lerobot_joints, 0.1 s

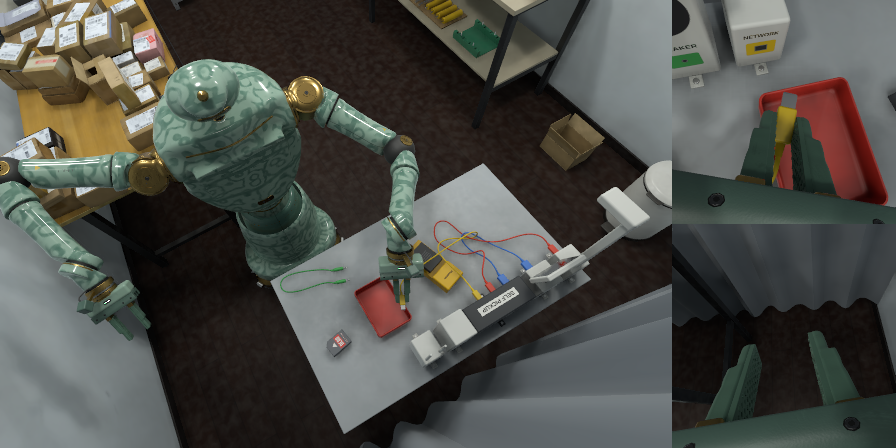R joints 50 121 -52 133 83 -24 -143, 445 -443 179, 74 9 -67, 13 -99 0, 40. L joints 74 39 -53 87 -145 79 -9, 692 208 98, 57 -28 -77, -43 -90 0, 14. Torso joints 227. Base. Camera 886 27 1104, -43 12 -90, 47 88 -11
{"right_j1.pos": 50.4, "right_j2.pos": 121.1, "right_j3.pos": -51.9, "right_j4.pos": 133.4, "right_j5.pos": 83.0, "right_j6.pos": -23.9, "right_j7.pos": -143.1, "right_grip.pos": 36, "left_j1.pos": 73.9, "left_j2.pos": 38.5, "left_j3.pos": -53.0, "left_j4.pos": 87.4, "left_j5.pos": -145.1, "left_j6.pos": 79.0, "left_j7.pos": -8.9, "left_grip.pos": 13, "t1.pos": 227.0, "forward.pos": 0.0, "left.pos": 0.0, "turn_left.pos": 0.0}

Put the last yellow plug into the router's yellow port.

{"right_j1.pos": 50.3, "right_j2.pos": 121.2, "right_j3.pos": -51.9, "right_j4.pos": 133.4, "right_j5.pos": 83.2, "right_j6.pos": -23.8, "right_j7.pos": -143.3, "right_grip.pos": 36, "left_j1.pos": 77.2, "left_j2.pos": 32.6, "left_j3.pos": -61.3, "left_j4.pos": 80.5, "left_j5.pos": -156.5, "left_j6.pos": 77.1, "left_j7.pos": 11.2, "left_grip.pos": 7, "t1.pos": 226.6, "forward.pos": 0.0, "left.pos": 0.0, "turn_left.pos": 0.0}
